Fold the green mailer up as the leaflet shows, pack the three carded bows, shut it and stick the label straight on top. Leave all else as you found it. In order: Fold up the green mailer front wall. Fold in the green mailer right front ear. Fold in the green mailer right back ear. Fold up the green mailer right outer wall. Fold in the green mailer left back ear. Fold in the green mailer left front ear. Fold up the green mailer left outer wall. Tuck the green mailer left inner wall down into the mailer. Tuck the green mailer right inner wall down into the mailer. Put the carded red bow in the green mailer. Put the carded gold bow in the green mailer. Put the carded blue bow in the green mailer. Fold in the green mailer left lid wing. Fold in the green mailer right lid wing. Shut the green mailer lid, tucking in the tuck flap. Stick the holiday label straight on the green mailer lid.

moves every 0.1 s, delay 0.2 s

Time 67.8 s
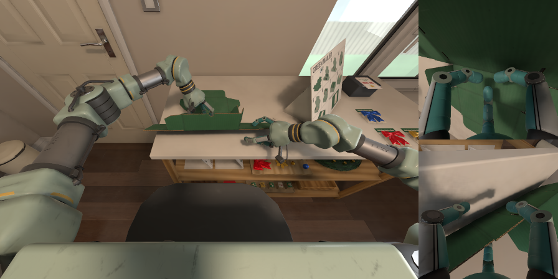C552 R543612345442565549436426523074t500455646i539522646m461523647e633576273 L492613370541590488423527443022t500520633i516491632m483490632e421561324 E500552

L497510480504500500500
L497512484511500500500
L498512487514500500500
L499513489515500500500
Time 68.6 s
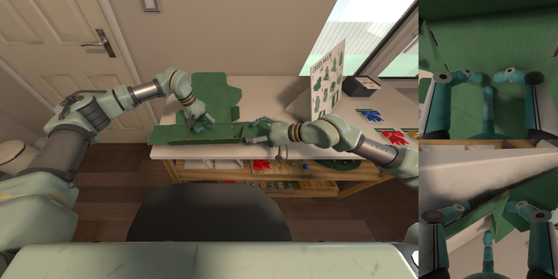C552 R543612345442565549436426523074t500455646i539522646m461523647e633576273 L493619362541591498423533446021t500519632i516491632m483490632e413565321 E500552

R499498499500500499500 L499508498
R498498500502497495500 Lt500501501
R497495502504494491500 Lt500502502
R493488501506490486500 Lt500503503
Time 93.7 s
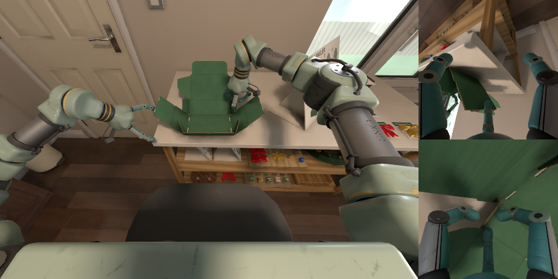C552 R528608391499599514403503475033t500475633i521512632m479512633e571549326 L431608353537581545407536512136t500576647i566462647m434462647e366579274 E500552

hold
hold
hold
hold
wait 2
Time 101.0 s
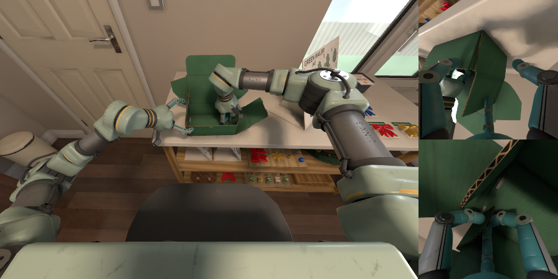C552 R520617378520594526402520500001t500485632i504502630m494501630e569551328 L469602358548559564416553514108t500556646i555468646m442467646e385596290 E500552

Li493504501m505500500
Li493504501m508502501
Lm510504502
Li494504500m510505502
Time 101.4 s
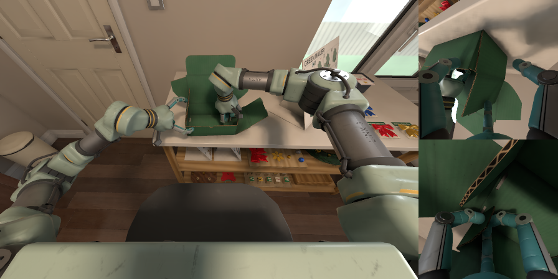C552 R520617378520594526402520500001t500485632i504502630m494501630e569551328 L469602358548559565416553514110t500556646i553469646m438463644e385597290 E500552

Li494503501m510505502
Lm510505501
Lm509504501
Li495503500
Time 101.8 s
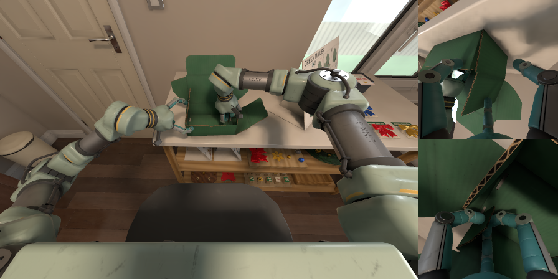C552 R520617378520594526402521500001t500485632i504502630m494501630e569551328 L469602358548559565416553514101t500556646i550471646m446468646e385597290 E500552

L502499500500501501500t500498500i499501499m506503500
L507500501500503504500t500490501i500500499m511506500
L512501502501506507500t500490500i501499500m511506499
L517502501500507511500t500491500m510504498
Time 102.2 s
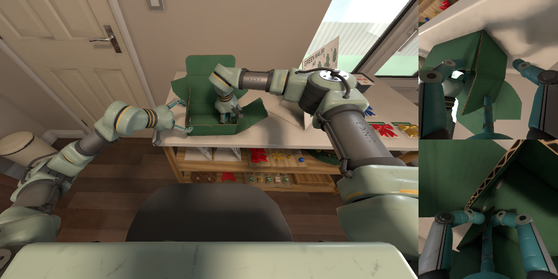C552 R520617378520594526402521500001t500485632i504502630m494501630e569551328 L469602358548559565416553514095t500556646i549472647m452473647e385597290 E500552

L519502499500507513500m505501500
L520502497499506514500t500496498m506500499
L519502496498505513500t500497500i494503500m510501499
L514501496498503510500t500489499i482510499m520505495
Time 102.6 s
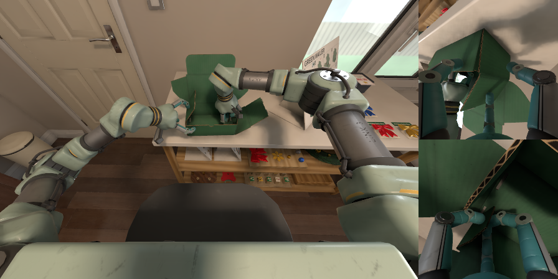C552 R520617378520594526402521500001t500485632i504502630m494501630e569551328 L472602359546563562413545519083t500545646i550471647m458481645e388594295 E500552

L509501497t500481496i471517495m529510490
Lt500482495i474515494m527510488
Lt500493497i485508496m513504492
Lt500514501i508495500m482487507
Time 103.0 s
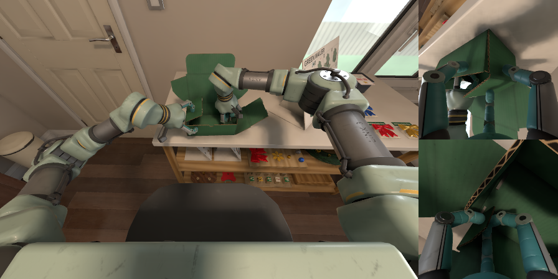C552 R520617378520594526402520500001t500485632i504502630m494501630e569551328 L477602358541569560409535522056t500533645i537479646m471487642e392589301 E500552

Lt500517501i511494500m476484509
Lt500515501i511494500m474482509
Lt500503500i504498500m484489502
Lt500498500i499500500
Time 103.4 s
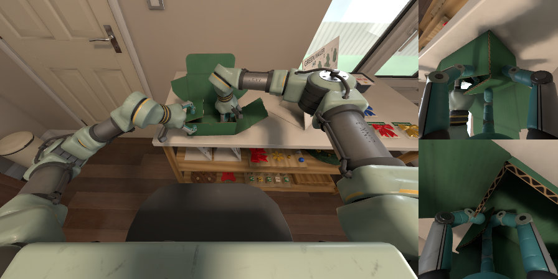C552 R520617377520595526402521500001t500485632i504502630m494501630e569551328 L477603357541569559409534522061t500540644i533480644m468482643e392589302 E500552

L501500500t500497500m498498500
Lt500498500i499501500m502501500
L501500500m505502500
Lm507504500
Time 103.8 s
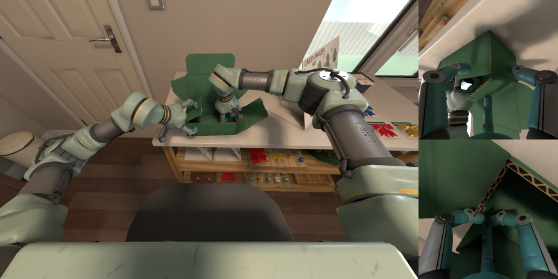C552 R520617377520595526402521500001t500485632i504502630m494501630e569551328 L477603357541569559409534522078t500543644i537478644m452472645e392589302 E500552

Lm509505500
Lm509505499
Lm509505499
Li499500500m509505498
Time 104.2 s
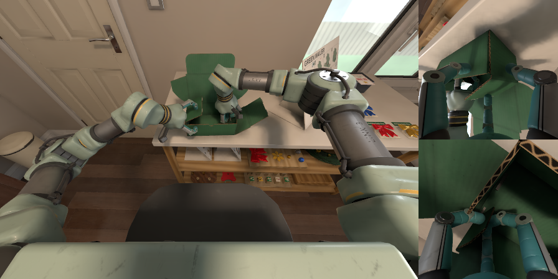C552 R520617377520595526402521500001t500485632i504502630m494501630e569551328 L477603358541569559409534522074t500542644i537479644m456474646e392589302 E500552

Lm509505499
Lm508504499
Lm507504499
Lm507503499
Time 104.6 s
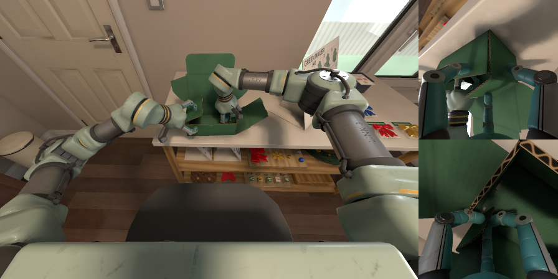C552 R520617377520595526402521500001t500485632i504502630m494501630e569551328 L477603358541569559409535522070t500542644i537479644m461478644e392589302 E500552

hold
L503504501497501502500
L506509502493502505500
L509513502489502508500i498500500
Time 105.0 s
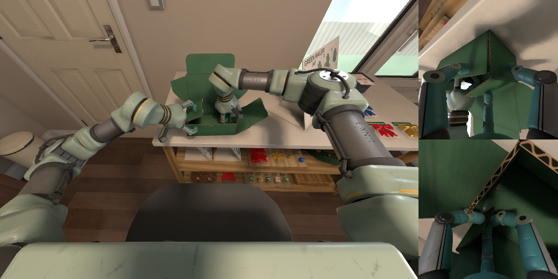C552 R520617377520595526402521500001t500485632i504502630m494501630e569551328 L477603358541569559409535522068t500542644i537479644m464480644e392589302 E500552

L509515503487501510500
L508514503485500511500m503500500e518480522
L506514503485499510500i499501501m501499501e518474522
L504514503484498510500e516474520
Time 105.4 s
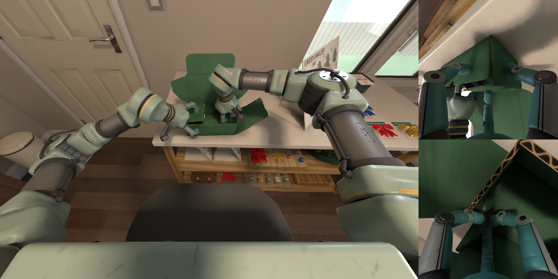C552 R520617378520595526402521500001t500485632i504502630m494501630e569551328 L479606358537577552407531521065t500542644i536479644m467481643e396587306 E500552

L503514503484497509500i500501500m500499500
L502511502487497507500
L502507501t500499500i501500500m499501500
Li501500500
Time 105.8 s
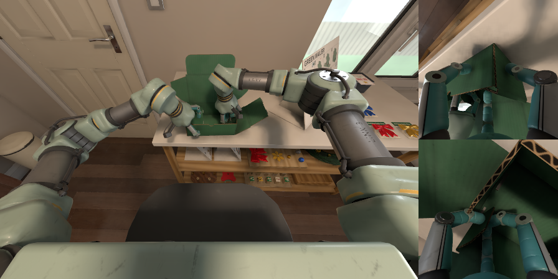C552 R520617378520595526402521500001t500485632i504502630m494501630e569551328 L480611359528588539404524515066t500543644i536479645m466479644e401579312 E500552

hold
Lm499502501
hold
L500500500500501501500i496502494m499501500
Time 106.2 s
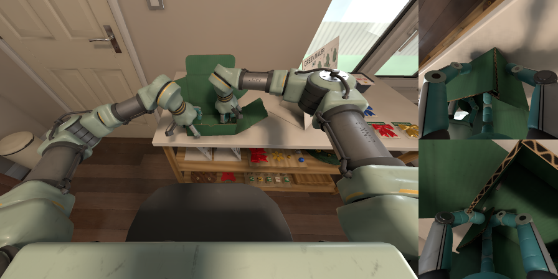C552 R520617377520595526402521500001t500485632i504502630m494501630e569551328 L480613359524591533403521512067t500543644i536479645m465478644e403577314 E500552

L500502500499504504500
L499504500498507507500i496502494
L499506500497510509500t500494499i495502500m507505499
L498507500497512510500i496502502m509506498
L498506500496512510500t500494498i497502501m509506497
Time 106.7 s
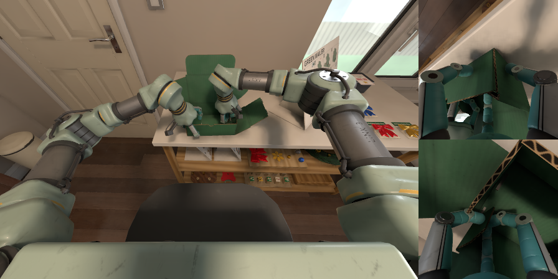C552 R520617377520595526402521500001t500485632i504502630m494501630e569551328 L480614359522592532403518515066t500542644i533481639m463478644e404576315 E500552

L497507499495512509500t500495498i496503499
L497507499495512509500t500495498i495503498m506503498
L497507498495512508500t500495498i494504498m506503498
L497505497495511508500t500495497i495504497m507503497
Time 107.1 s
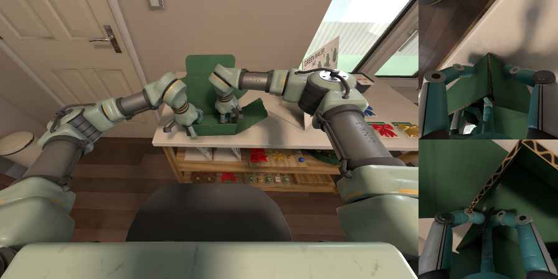C552 R520617377520595526402521500001t500485632i504502630m494501630e569551328 L479616359516595525404509526055t500537643i530483640m469482642e406572317 E500552

L496503497494510507500t500495498i495504497m507503497
L496502496493509507500t500495498i495504497m506504497
L496501496493509506500t500495498i495504497m506504497
L496500496493507506500t500495497i496504497m506504496
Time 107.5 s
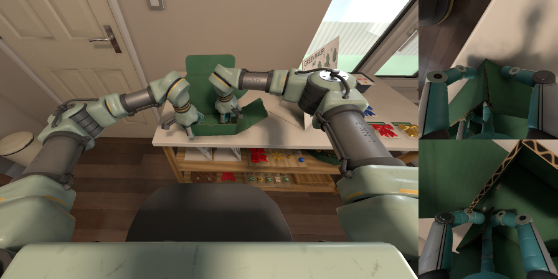C552 R520617377520595526402520500001t500485632i504502630m494501630e569551328 L477618358510598518408503538046t500533640i525485638m474483640e408569318 E500552

L496499496494506505500t500493494i494505491m508505490
L496499496495503504500t500492491i494505492m508505490
L496499496496501503500t500490490i490506493m510507490
L497499496497498503500
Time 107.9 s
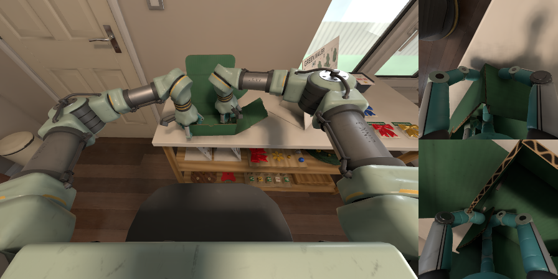C552 R520617377520595526402520500001t500485632i504502630m494501630e569551327 L476618356505599510411500546035t500528637i521489634m478486636e410566320 E500552

L497498495498496503500t500486494i488507495m513510493
L497498495499495503500i489508495m514510493
L496499495499495502500i490508494m514510492
L496499495499495501500t500489494i490509493m514510491
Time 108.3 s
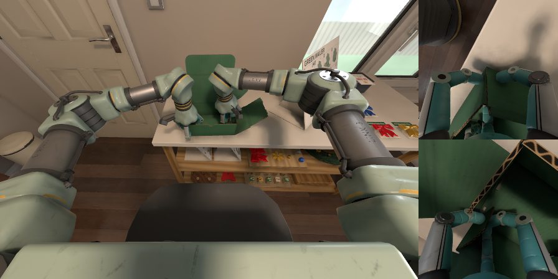C552 R520617377520595526402520500001t500485632i504502630m494501630e569551327 L475619355502600506411499545026t500523631i515491630m481487631e411565320 E500552

L496499496t500489493i491509492
L496499497i491508492m514510490
L497499498500499500500t500489494m514511490
hold
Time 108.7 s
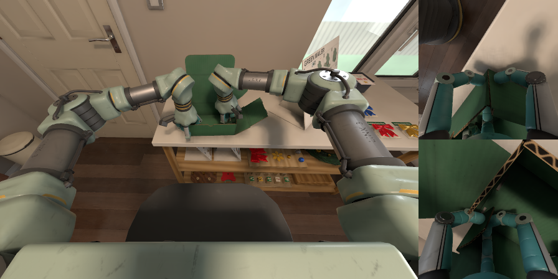C552 R519617377520595526402520500001t500485632i504502630m494501630e568551327 L474619353500600505409497541019t500519631i511493630m484488632e411564320 E500552

Lt500489494i492507493m513512489
Lt500489493i491507492
Lm514513487
Lt500488492i491508491
hold
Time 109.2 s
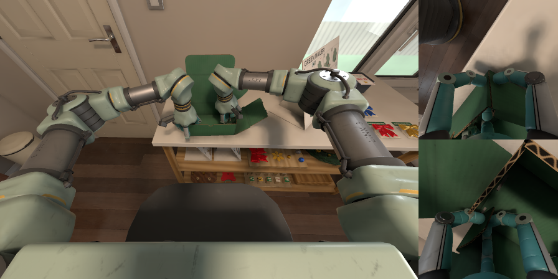C552 R520617377520595526402520500001t500485632i504502630m494501630e568551327 L474618353499600506408497540016t500518631i510494629m485488632e411564320 E500552

hold
L500499499
hold
Lm514514487
hold
Lt500490494i493506493m512510490
Lt500496498i497503498m505505497
Lt500501500i501500500m499500500
Lt500502500i502499500m498499500
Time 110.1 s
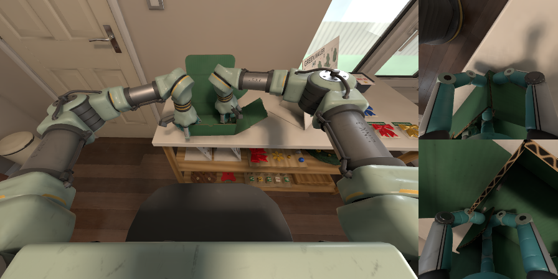C552 R520617377520595526402520500001t500485632i504502630m494501630e569551327 L474619353499600505408497540015t500518631i509494629m486489631e411564320 E500552

Lt500504500i503498500m497498500
Lt500504500i504498500m497498500
Lt500507500i511494501m491497500
Lt500506501i511494503m490498501
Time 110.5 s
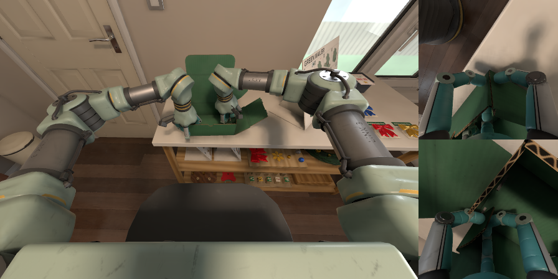C552 R520617377520595526402520500001t500485632i504502630m494501630e569551327 L474618353499600505408497540020t500520631i511493629m484487632e411564320 E500552

Lm490499501
Li505498502
Lm496501500
Lm498502500
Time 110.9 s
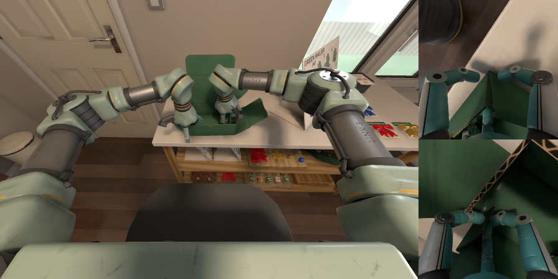C552 R520617377520595526402520500001t500485632i504502630m494501630e569551327 L474618353500600505408497540039t500527632i522487632m474484632e411565320 E500552

Lm500502500
Lm501502500
Lm502502500
Lm503502500
L500499500500501500500
L499500501502506501500m504502499
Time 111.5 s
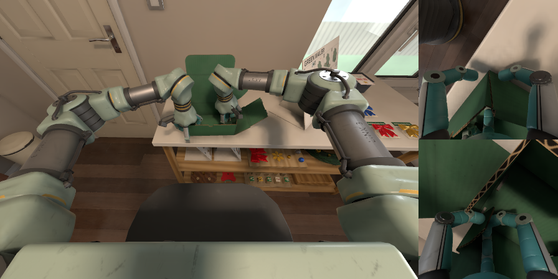C552 R520617377520595526402520500001t500485632i504502630m494501630e569551327 L474618353500600505408497540042t500528632i524486632m471485633e411565320 E500552

L497500501503512501500
L496500502505518502500m504502499
L496500502505521503500m504501499
L497501503506522503500m504501499
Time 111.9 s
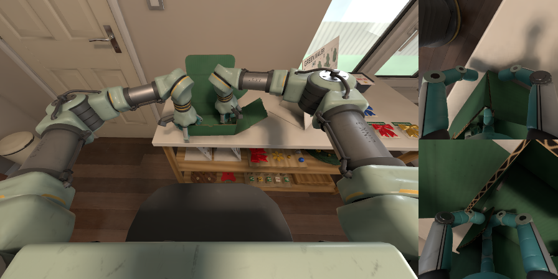C552 R520617377520595526402520500001t500485632i504502630m494501630e569551327 L473619354499600507412496547041t500528632i524486632m473485633e410564320 E500552

L497501503506523503500m504501499
L497501504507523503500
L497500505508522503500
L498500508510521504500m503501499
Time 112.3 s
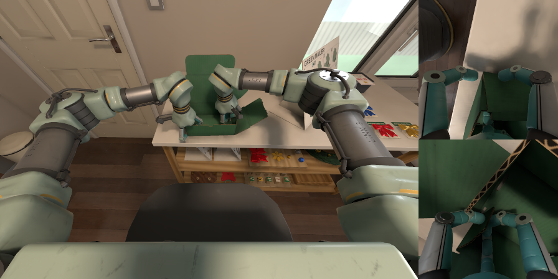C552 R520617377520595526402520500001t500485632i504502630m494501630e569551327 L472619355499599514426490566040t500528632i524486632m474485633e409562320 E500552

L499500511511519504500
L499499510509513504500
L500499506505507502500
L500499503m502503499
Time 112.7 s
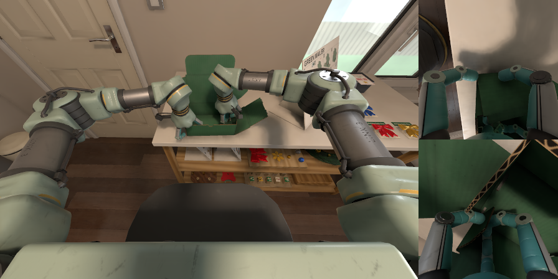C552 R520617377520595526402520500001t500485632i504502630m494501630e569551328 L472619358499597525444479580040t500528632i524486632m475484632e407561319 E500552

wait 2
Lm501503499
Lt500495500i496502500m500502500
Lm500501500
Li496502500
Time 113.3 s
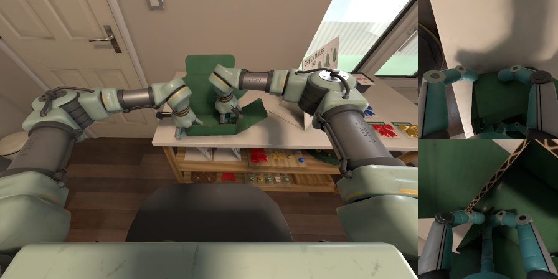C552 R520617377520595526402520500001t500485632i504502630m494501630e569551328 L472619359499596528447476582040t500528632i524486632m475485632e407560319 E500552

Lt500497500i496502500
Li496502500
Lt500498500i496502500m500501500
Lt500497500i496502500
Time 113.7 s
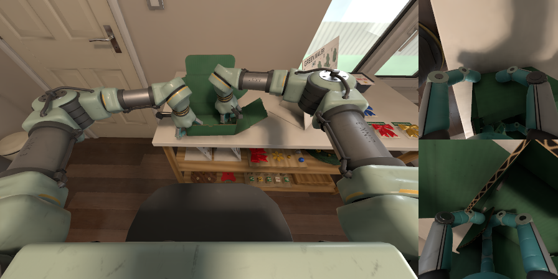C552 R520617377520595526402520500001t500485632i504502630m494501630e569551328 L472619359499596528447476581033t500523632i520489633m475485633e407560319 E500552

Lt500497500i496503500
Lt500497500i495503500
Lt500497500i495503500
Lt500502500i495502499
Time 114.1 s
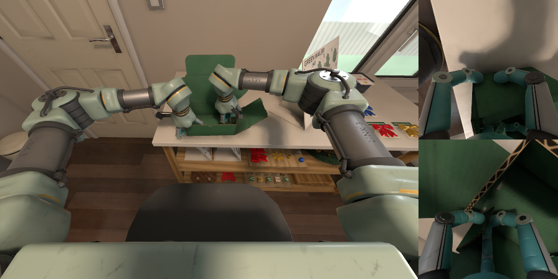C552 R520617377520595526402520500001t500485632i504502630m494501630e569551328 L472619359499596528447476581029t500519633i516491633m474485633e407560319 E500552

Li494503499
Li494503499
Li494502499m501500500
Li493502498
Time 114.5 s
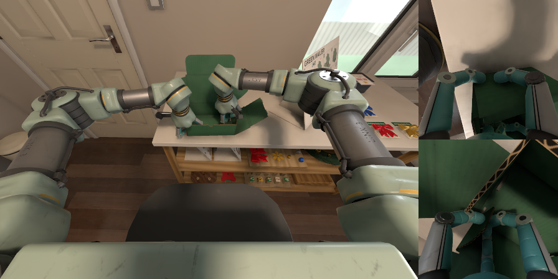C552 R520617377520595526402520500001t500485632i504502630m494501630e569551328 L472619359499596527447476581027t500520633i513494634m474485633e407561319 E500552

Li492502498
Li492502498
Lt500498499i494501496m503502499
Lt500492495i487505489m511507494
Lt500487492i481508482m518511489
Lt500488492i479509480m520511487
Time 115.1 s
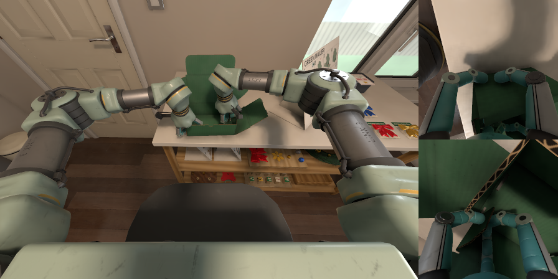C552 R520617377520595526402521500001t500485632i504502630m494501630e569551328 L472619359499596527447476581024t500520632i510497635m474485633e407560319 E500552

Lt500491495i481506485m518510488
Lt500492496i482504488m517509489
Lt500491496
Li481505488m517510489
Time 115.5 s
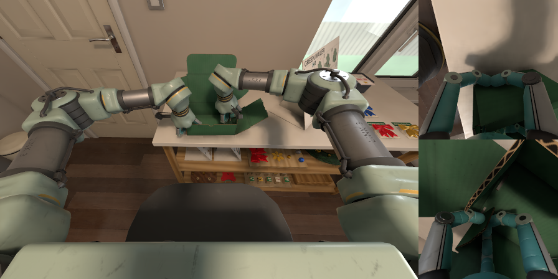C552 R520617377520595526402521500001t500485632i504502630m494501630e569551328 L471619359499596527447476581012t500512628i506502629m480489631e407561319 E500552

Lt500490494i481505487m518510488
Lt500490494i480506486
Lt500489493m518510486
Li479506485m519511486
Lt500488492
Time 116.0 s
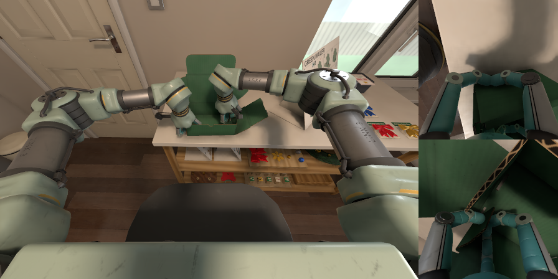C552 R520617377520595526402521500001t500485632i504502630m494501630e569551328 L471619359498596527447476581010t500512630i505502631m480489632e407561319 E500552

hold
Lm519511485
Lt500488491i478507483
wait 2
Li478507484m519511484
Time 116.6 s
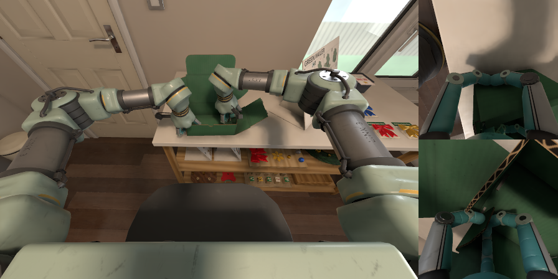C552 R520617377520595526402521500001t500485632i504502630m494501630e569551328 L471619359498596527446476581009t500511631i505502632m481489633e407561319 E500552

Lt500487491
hold
Lm520511484
Li478507483
hold
R501499500500500500500
hold
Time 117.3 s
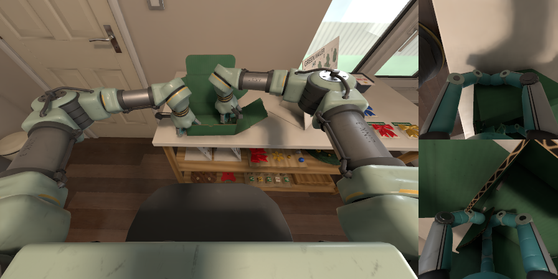C552 R520617377520595526402521500001t500485632i504502630m494501630e569551328 L471619359498596527446476581008t500511632i505502633m482490633e407561319 E500552

hold
Lt500486490i477509480
hold
hold
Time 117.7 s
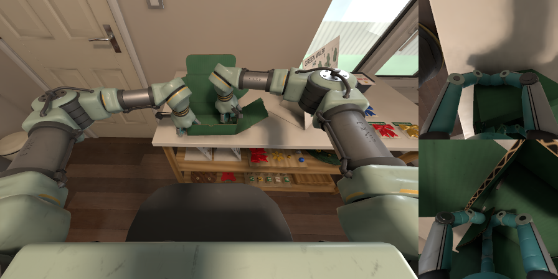C552 R520617377520595526402521500001t500486632i504502630m494501631e569551327 L471619359498596527447476581006t500511632i505502632m485491631e407560318 E500552

R500498498500500500500 Lt500487490i478508480m517510485
Ri486491486m517492485 Li478508481
Ri487491486 Lt500488490
R500499499m516492485 Lt500489490i479507481
Ri488491486 L501498499i479506481
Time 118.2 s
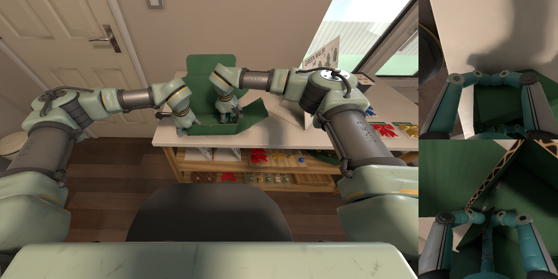C552 R520617377520595526402520500001t500486632i504503630m494501631e569551327 L471619359498596527447476581005t500510632i504501632m485491631e407560318 E500552

R500499499m515492485 Lt500490490
Ri489492486 Li480505481
Rm514492485 Lt500491491
Ri490492486 Lt500491491i480504482
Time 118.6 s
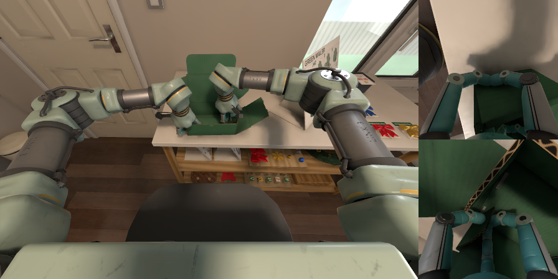C552 R520617377520595526402520500001t500486632i504503630m494501631e569551327 L471619359498596527447476581005t500511631i504501632m486492631e407560318 E500552

Rt500508495i496495493m506495493 Lt500490491i480505482m516509486
Rt500501500i505499500m496499500 Lt500489491i479506482
Rt500498501i507501501m493500501
Rt500497500i508501501m492501501 Lt500488491i479507482
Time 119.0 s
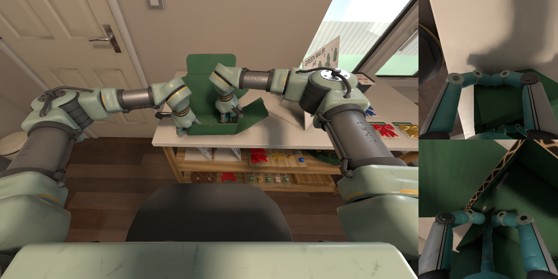C552 R520617377520595526402520500001t500486632i505503629m493502630e569551327 L471619359499596527447476581005t500511631i505502631m486492631e406560318 E500552

Rt500496500i507501501m494502501 Lt500489492i480506484m515508488
R501499499t500495499i508504501m493505501 Lt500491494i482505487m511506492
R501498499i506504502m494506502 Lt500489493i480506485m513507490
Rt500497500i504504502m495506502 Lt500488492i479507483m515508489
